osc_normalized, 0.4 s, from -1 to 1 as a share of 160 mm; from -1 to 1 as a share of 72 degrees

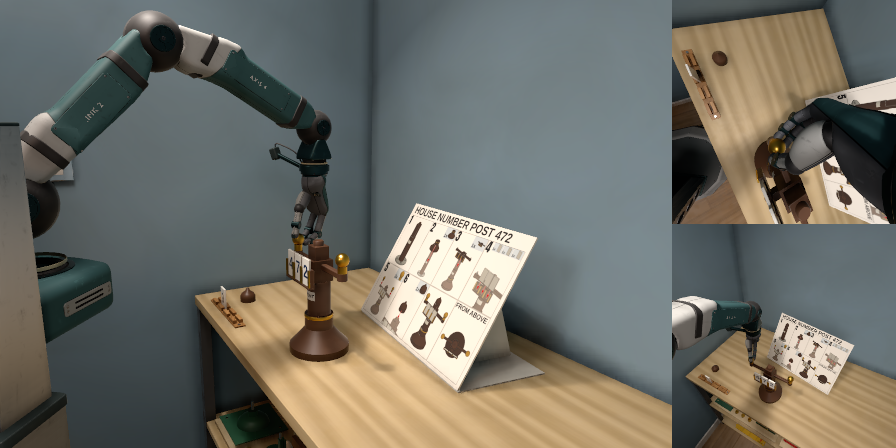R 433 -353 1039, -55 26 -80, 72 -34 -60, 18, tips 14 29 124, 24 63 125, 6 61 125. Base. Camera -611 -611 1278, 97 16 -19, 17 -99 0

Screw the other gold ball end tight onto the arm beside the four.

[-0.018, -0.010, 0.000, 0.004, 0.002, -0.666, 0.93, 0.000, 0.000, 0.000, 0.000, 0.000, 0.000, 0.000, 0.000, 0.000, 0.000, 0.000, 0.000]
